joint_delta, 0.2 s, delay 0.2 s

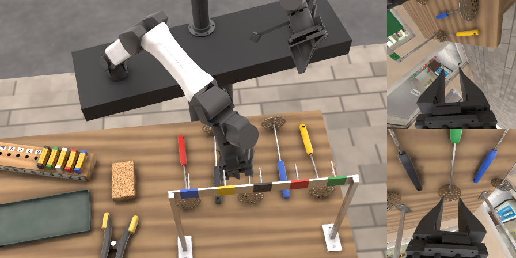R joints 27 41 72 37 96 42, 531 -41 90, 49 14 -86, 21 94 28, 33. L joints 35 -37 143 27 123 89, 329 180 196, 82 10 -57, -55 41 -72, 32. Camera 1116 -246 1228, -55 8 -83, 26 96 -8

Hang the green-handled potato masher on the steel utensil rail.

R503516535437502503500 L501501500500503500500
